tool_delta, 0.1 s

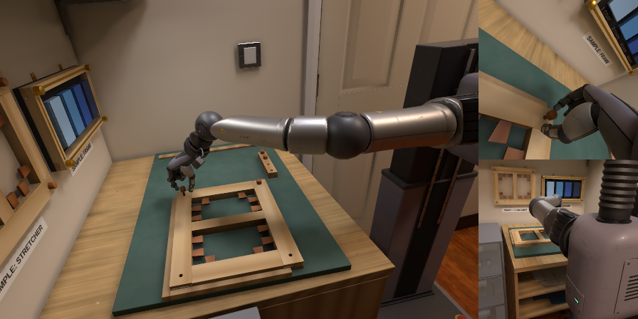R -182 389 598, 0 100 0, -96 0 27, 16, tips 12 19 105, 13 60 105, 5 37 61, -8 34 54. Base. Camera 449, -4 46 88, 100 8 0

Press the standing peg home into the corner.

R500501495500500500501t500499500m500500500r500500501 B500500500
